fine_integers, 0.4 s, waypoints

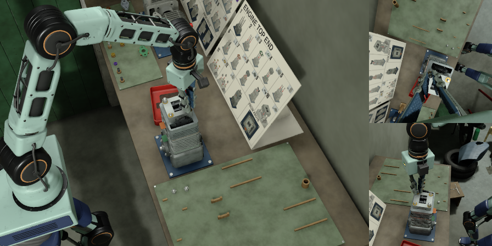R 499 117 255, 0 0 -100, -83 -56 0, 12. Base. Camera 258 -830 1469, 14 58 -80, 95 -31 -7
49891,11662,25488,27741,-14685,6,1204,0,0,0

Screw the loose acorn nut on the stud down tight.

49800,11761,25505,17716,-25934,7,23,-1,2,0
